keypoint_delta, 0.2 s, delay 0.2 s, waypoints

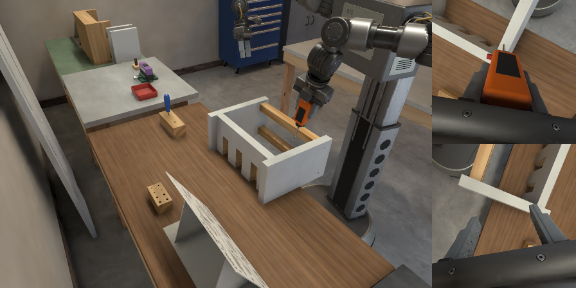R 133 507 1396, 13 93 -35, -41 -27 -87, 71. L 290 515 892, -5 96 29, 67 24 -70, 42. Base. Camera 937, -1 59 81, 100 1 0

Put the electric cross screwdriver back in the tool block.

R500500500500501500500501500 L421496528485500463539514475 B500500499
